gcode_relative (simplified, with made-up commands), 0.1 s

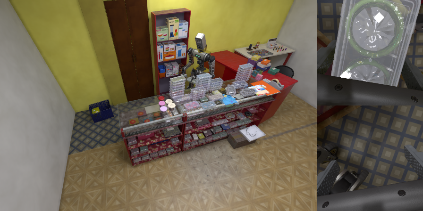R 267 -136 747, 25 32 -91, 79 -62 0, 110. L 265 73 853, 5 -34 -94, -99 -16 0, 100. Base. Camera 2092 1493 2359, -44 -59 -68, -78 63 -5

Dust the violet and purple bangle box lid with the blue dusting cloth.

T2 G91 G1 X0.0 Y0.0 Z0.0 A0.0 B0.0 C0.0 S93.2
M100 (base) 4.6 -0.6 -3.0
